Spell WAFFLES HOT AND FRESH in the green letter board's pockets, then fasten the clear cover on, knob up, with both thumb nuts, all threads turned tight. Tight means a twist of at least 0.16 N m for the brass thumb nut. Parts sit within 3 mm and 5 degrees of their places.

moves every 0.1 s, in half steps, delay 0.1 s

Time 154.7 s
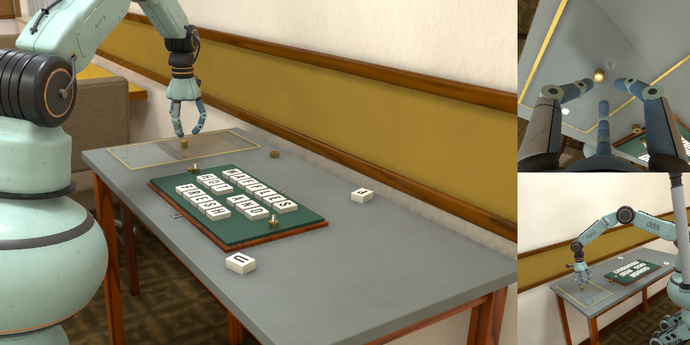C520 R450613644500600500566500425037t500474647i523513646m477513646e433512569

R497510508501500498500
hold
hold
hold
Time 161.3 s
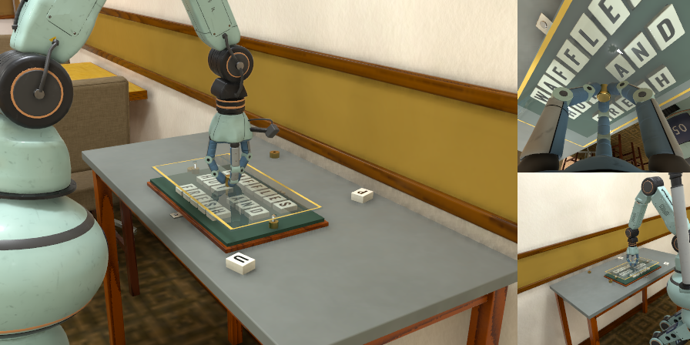C520 R487612545499600503429501430013t500487646i511508646m486508646e450475521

R499504502498502499500
R500500500498502499500
R500498500
hold
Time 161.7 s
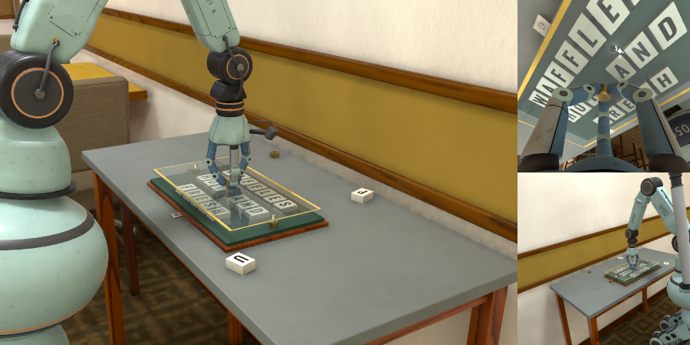C520 R487613545500600502428501431013t500487646i512507646m486508646e450476521

hold
hold
R498504499t500516491i479487485m521487486
R498506499t500501500i499500500m501500500
R500506500t500498500i502501500m498501500
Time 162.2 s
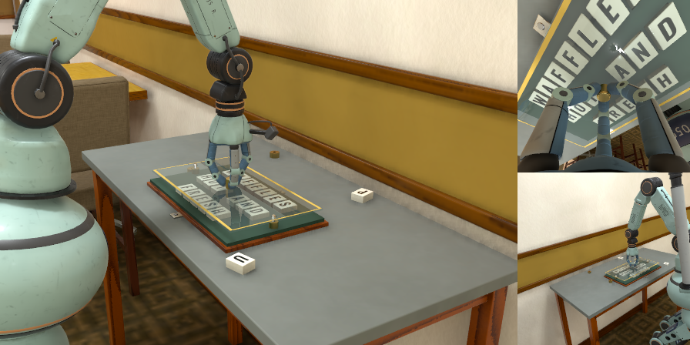C520 R487614545500600501428501431014t500486646i512507646m486508646e451476522

Rt500496500i503502500m497502500
Rt500489499i509505499m492504499
R500498500t500487500i512506500m488506500
R500492500i509505500m493504500
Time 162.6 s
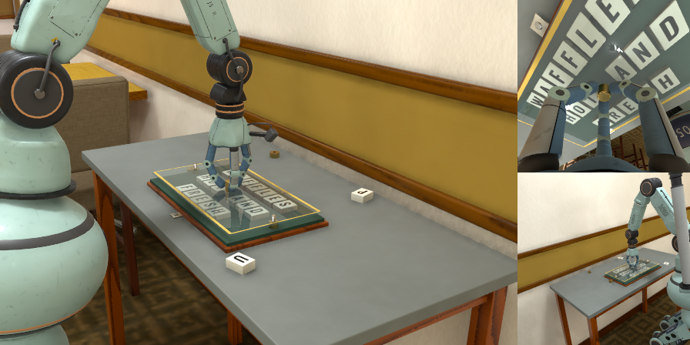C520 R487614545500600502428501431029t500478646i518511646m480512646e451476522

R500486500i505502501m497502501
R500476500t500499500
R500470500
R500478500
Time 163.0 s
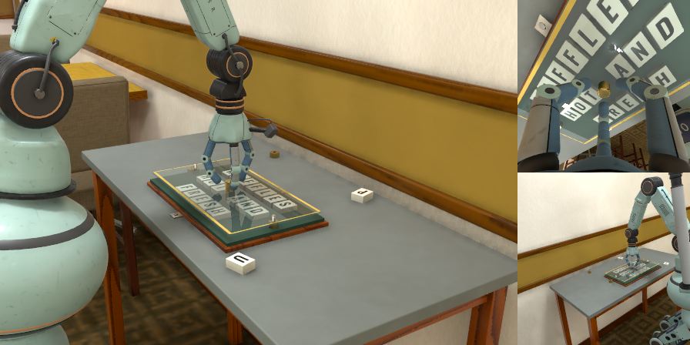C520 R487610545500600502428501431043t500471646i525515647m474515647e448474520

hold
hold
hold
R493492512500488500500t500503499i495497498m505497498
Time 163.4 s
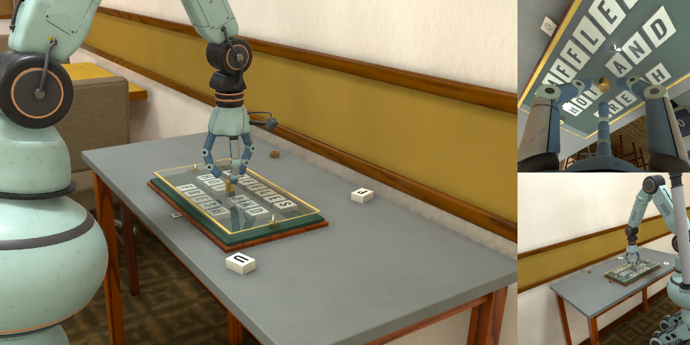C520 R487608545500600502428501431043t500471646i525515647m474515647e447473519

R486484527500476500500t500514495i481489492m518489492
R473484551500460500500t500504499i493496498m506496498
R462490573500444500500t500514495i483490491m517490492
R453496591500432500500t500495503i508505504m492505504
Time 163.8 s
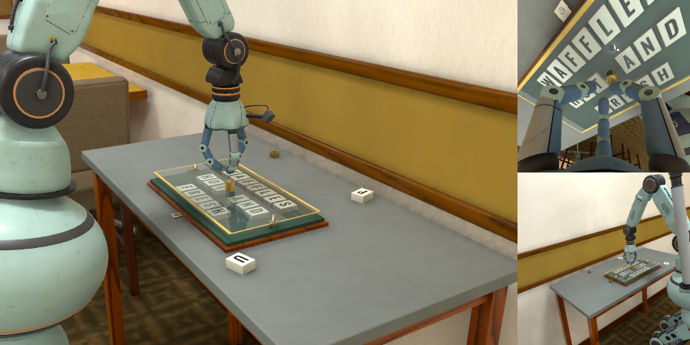C520 R483606553500600501446501416020t500479644i514508643m485508643e444472522

R449500598500428500500
R447506601500426500500
R446510603500426500500
R447518601500426500500
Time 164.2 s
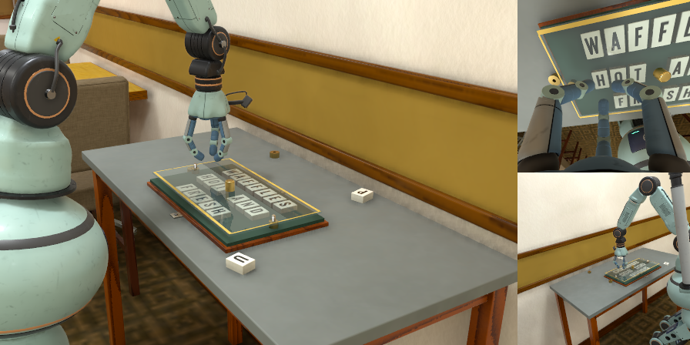C520 R473606572500600500490500400032t500475646i520512646m479512646e441475529

R449526598500428500500
R459538581502440501500i501500500
R471544555502456501500
R485538528502474501500
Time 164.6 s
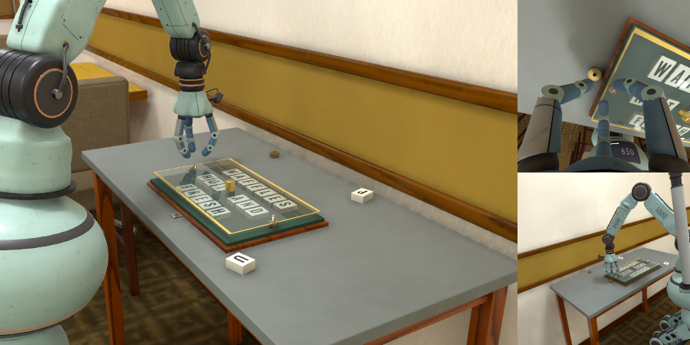C520 R462612593501600499544499410035t500475646i522513646m478513646e439484545

R495528511502490501500
R500516500
R501504498
hold
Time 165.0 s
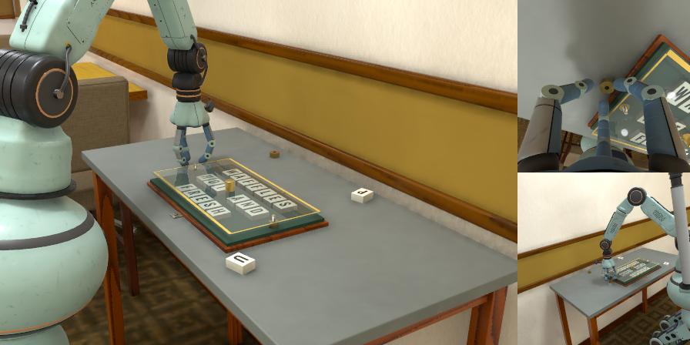C520 R460618596500600500551500414035t500475646i522513646m478513646e440487547

hold
hold
R498512499501500498500
R498524499
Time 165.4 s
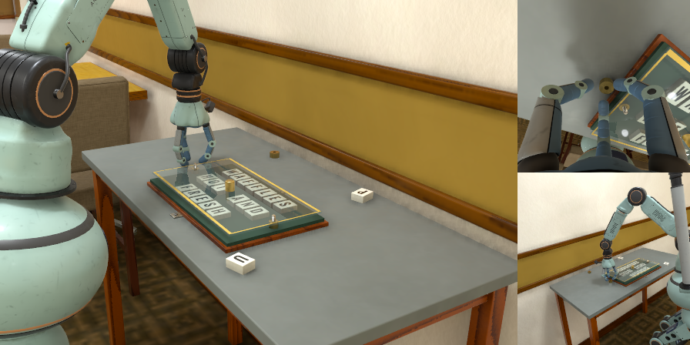C520 R460618596501600501551500414035t500475646i522513646m478513646e440487547

R498526499500498500500
R500520500t500505500i496498500m504498500
R500512500
Rt500505500i496498500
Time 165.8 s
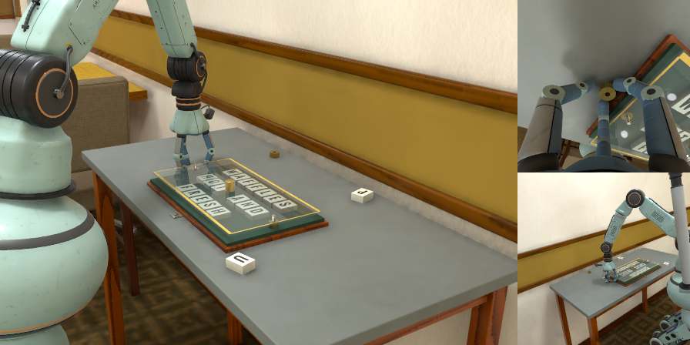C520 R460623596501600501552500415029t500478646i520511647m480512646e441489550

Rt500505500i496498500m504498500
Rt500505500i500501500m499500500
Rt500505500i501501500
Rt500505500
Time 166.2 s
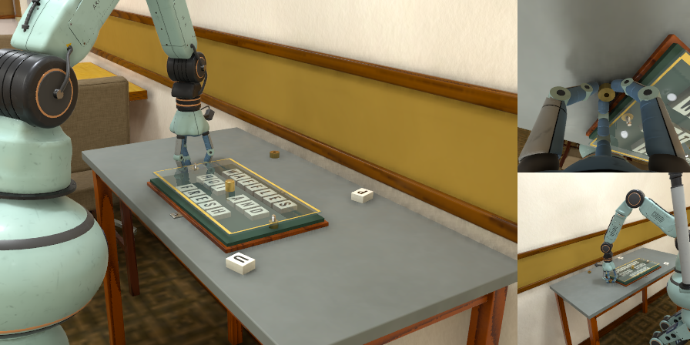C520 R460623596501600501552500415024t500484646i519511647m480511647e441489550

Rt500505500m500501500
Rt500505500
Rt500502498i495497498m504498498
Rt500505496i489494495m510494495
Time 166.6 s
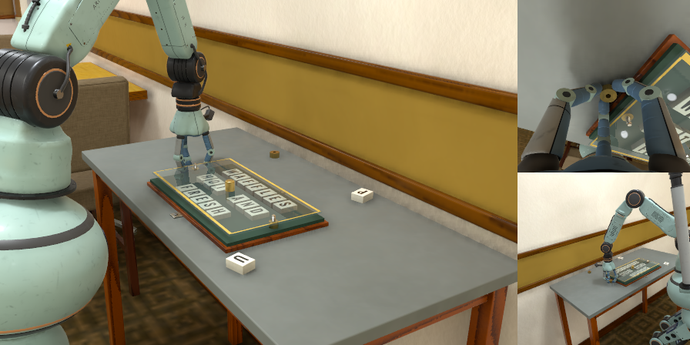C520 R460623596501600501552500415022t500489647i519511647m480512646e441489550

Rt500509494i485491492m515490492
R501496498m515491493
R501478498500498500500t500507497i489495495m513493495
R503456495500490500500t500505498i491497497m510495496
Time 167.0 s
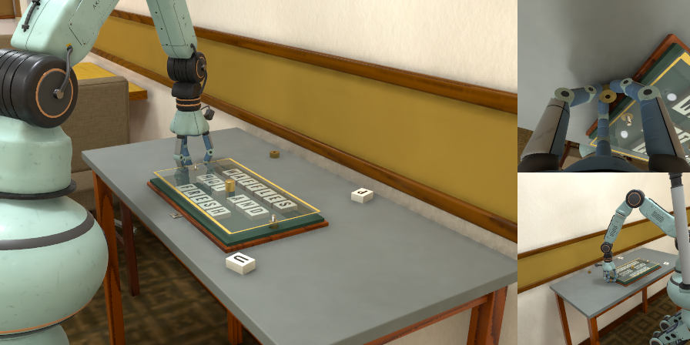C520 R460621595501600501552500415019t500489645i517509645m481510646e441488549

R511438479500464500500
R524430458500438500500t500506497
R534438441500420500500t500507496i489496495m512494495
R542450429498406499500t500508496i487495494m513493494
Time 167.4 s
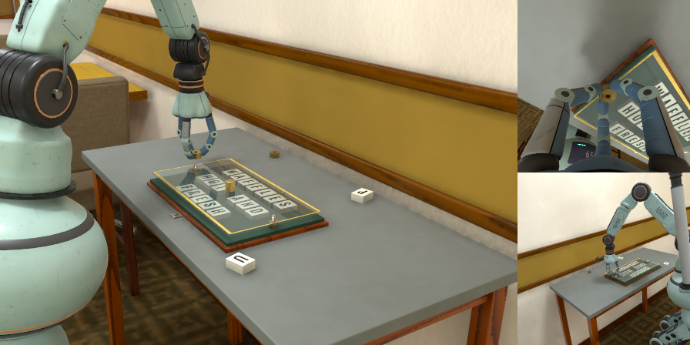C520 R465607587501600501582500443019t500489645i518510646m481510646e439478537

R543466423498402499500t500509495i486494493m515492493
R545474420498400499500
R546480418498400499500
R545484420497400501500t500508496
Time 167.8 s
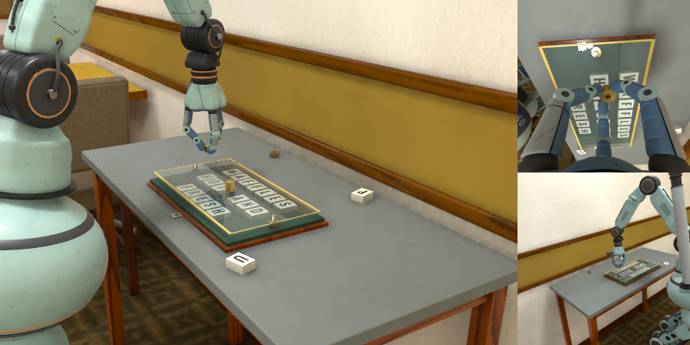C520 R474601570501600502599499513019t500490645i517510646m481510646e439472526

R544488417497398501500
R546490418498400499500
R547492416498398499500
R547494416498398499500
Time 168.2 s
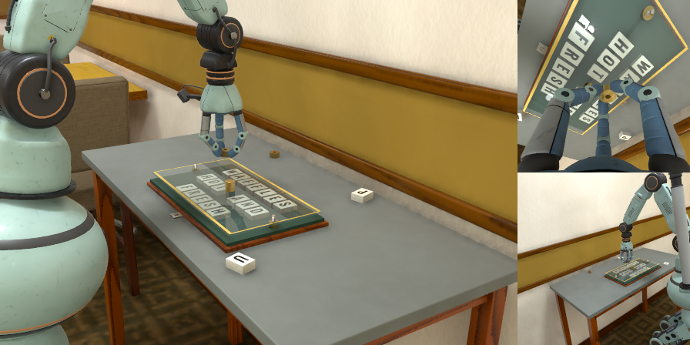C520 R484599552500600501564499577019t500489645i517510646m481510646e441470518

R547498416498398499500
R547500416498398499500
R546502418498400499500
R546506418498400499500
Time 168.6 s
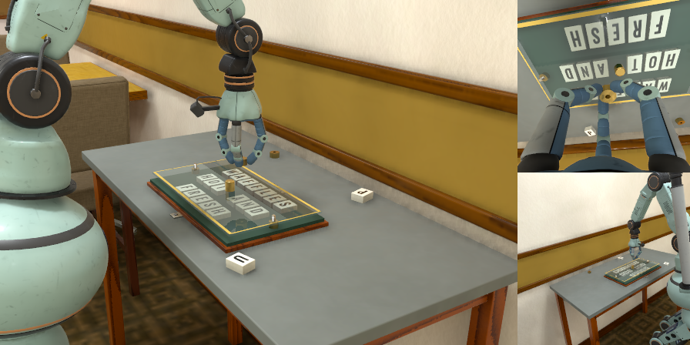C520 R494599534500600501495499600019t500489645i517510646m481510646e444469512

R546510418498398499500
R544514421498400499500m515491492
R543518423499400497500
R541524427499400497500
